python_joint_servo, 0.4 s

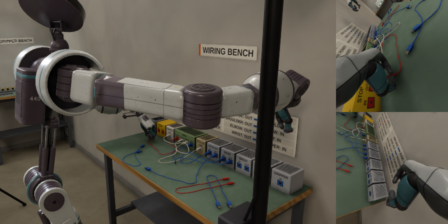R joints 88 67 -75 70 -72 61 122, 762 -584 305, 15 -13 -98, 63 77 0, 14, tips 24 34 133, 26 83 136, 9 55 93. L joints 49 53 -51 80 -81 55 93, 699 347 19, 29 -1 -96, -6 100 -3, 0, tips 24 -43 134, 27 -70 135, 9 -56 78. Torso joints 557. Base. Camera -370 -1276 739, 58 77 -27, 80 -60 -2
right.servo_j([1.536, 1.172, -1.317, 1.220, -1.258, 1.061, 2.123])
right.gripper.move(0.014)
right.move_thumb(0.024, 0.034, 0.133)
right.move_index(0.026, 0.083, 0.136)
right.move_middle(0.009, 0.055, 0.093)
left.servo_j([0.852, 0.924, -0.891, 1.397, -1.413, 0.962, 1.625])
left.gripper.move(0.000)
left.move_thumb(0.024, -0.043, 0.134)
left.move_index(0.027, -0.070, 0.135)
left.move_middle(0.009, -0.056, 0.078)
torso.move(0.557)
base.move(0.000, 0.000, 0.000)

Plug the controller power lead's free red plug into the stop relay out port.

right.move_thumb(0.024, 0.033, 0.133)
right.move_index(0.025, 0.082, 0.135)
left.servo_j([0.845, 0.926, -0.891, 1.401, -1.410, 0.959, 1.622])
left.move_thumb(0.024, -0.049, 0.131)
left.move_index(0.028, -0.064, 0.132)
